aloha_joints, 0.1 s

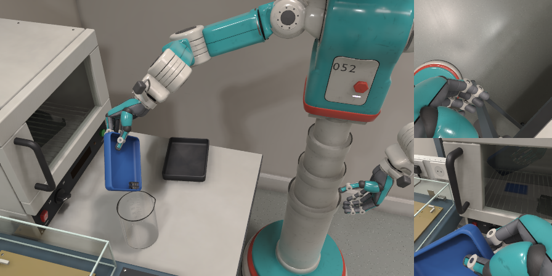R joints 27 68 -7 100 29 -78 125, 400 -408 203, 77 5 -64, -8 -98 -16, 0, tips 10 24 82, 14 34 83, 3 33 82, -8 31 80, -18 31 72. L joints 80 46 -98 119 -116 47 -4, 329 12 93, 23 -90 -36, -9 -39 92, 39, tips 10 -6 82, 14 -56 83, 3 -56 83, -8 -56 80, -18 -57 72. Torso joints 355. Camera 845 -122 671, -72 -19 -67, -25 97 -1
[1.403, 0.809, -1.715, 2.069, -2.023, 0.813, -0.068, 0.62, 0.010, -0.006, 0.082, 0.014, -0.056, 0.083, 0.003, -0.056, 0.083, -0.008, -0.056, 0.080, -0.018, -0.057, 0.072, 0.468, 1.191, -0.114, 1.751, 0.510, -1.362, 2.188, 0.00, 0.010, 0.024, 0.082, 0.014, 0.034, 0.083, 0.003, 0.033, 0.082, -0.008, 0.031, 0.080, -0.018, 0.031, 0.072, 0.355]

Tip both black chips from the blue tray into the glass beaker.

[1.403, 0.809, -1.715, 2.069, -2.024, 0.813, -0.068, 0.62, 0.010, -0.006, 0.082, 0.014, -0.056, 0.083, 0.003, -0.056, 0.083, -0.008, -0.057, 0.080, -0.018, -0.057, 0.072, 0.510, 1.174, -0.167, 1.693, 0.428, -1.301, 2.137, 0.00, 0.010, 0.049, 0.069, 0.012, 0.018, 0.075, 0.003, 0.030, 0.080, -0.007, 0.027, 0.077, -0.017, 0.029, 0.071, 0.355]
